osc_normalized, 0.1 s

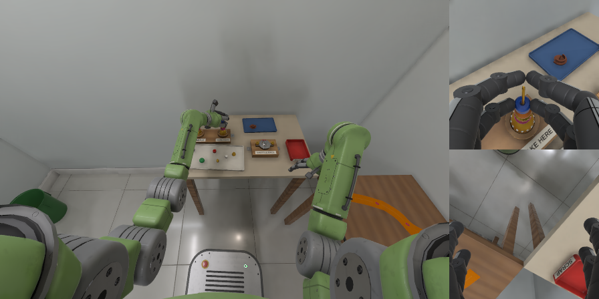R 409 -314 934, -1 0 -100, 78 63 0, 126, tips 18 -74 147, 18 74 147, -18 74 147, -18 -74 147. L 763 34 916, 67 -48 -57, -58 -81 0, 0, tips 18 9 145, 18 -7 144, -18 -17 146, -18 14 146. Base. Camera 107 2 1527, 59 2 -80, 4 -100 0

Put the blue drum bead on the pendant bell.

[0.000, 0.000, 0.000, 0.000, 0.000, 0.000, -1.00, 0.000, 0.000, 0.000, 0.000, 0.000, 0.000, 0.000, 0.000, 0.000, 0.000, 0.000, 0.000, 0.000, 0.000, 0.000, 0.000, 0.000, 0.000, 0.97, 0.000, 0.013, 0.006, 0.000, -0.014, 0.006, 0.000, -0.014, 0.004, 0.000, 0.015, 0.005, 0.000, 0.000, 0.000]
